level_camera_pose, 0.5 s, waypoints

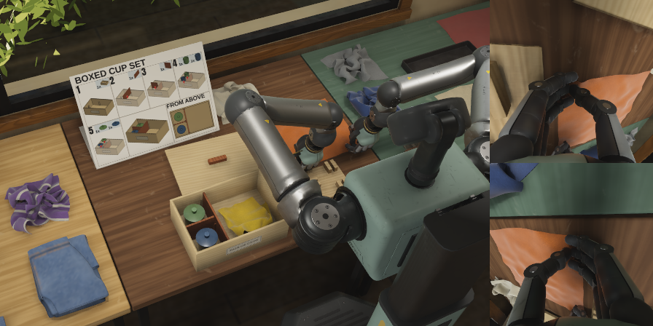R 444 1536 1323, -15 94 31, 40 35 -85, 0, tips 0 -8 144, 23 0 145, 0 5 146, -23 0 145. L 260 1534 1239, -14 94 32, -40 -35 85, 0, tips 0 5 144, 23 0 145, 0 -8 147, -23 -1 145. Base. Camera 1554, 4 78 62, 100 -5 0
R611884581485594531540535415000t500500500i500500500m500500500r500500500 L565884560486594532460465585000t500500500i500500500m500500500r500500500 B500500500

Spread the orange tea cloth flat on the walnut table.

R611882581485594531540535415022t500482501i500523502m500519501r500524503 L565881560486594531460466585021t500518501i500477502m500486500r500477502
